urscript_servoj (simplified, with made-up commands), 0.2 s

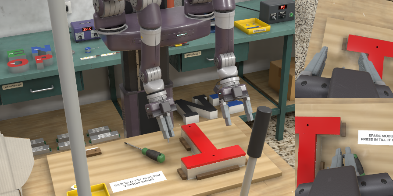R joints -12 58 20 108 0 -36 0, 464 -105 1000, 48 10 -87, 21 -98 0, 9. L joints -7 37 56 82 8 -30 -2, 495 152 1017, 57 0 -82, 0 -100 0, 74. Torso joints 962. Base. Camera 1752 -547 1854, -85 25 -46, 30 95 -5
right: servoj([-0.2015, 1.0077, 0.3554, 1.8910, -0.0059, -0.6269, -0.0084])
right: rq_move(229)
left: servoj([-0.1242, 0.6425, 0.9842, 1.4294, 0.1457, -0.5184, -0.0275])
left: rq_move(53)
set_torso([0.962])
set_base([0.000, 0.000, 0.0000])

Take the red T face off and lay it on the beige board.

right: servoj([-0.1001, 0.9835, 0.4259, 1.9694, -0.0023, -0.7503, -0.0088])
right: rq_move(255)
left: servoj([-0.2690, 0.6982, 0.9557, 1.3916, 0.3141, -0.5116, -0.0568])
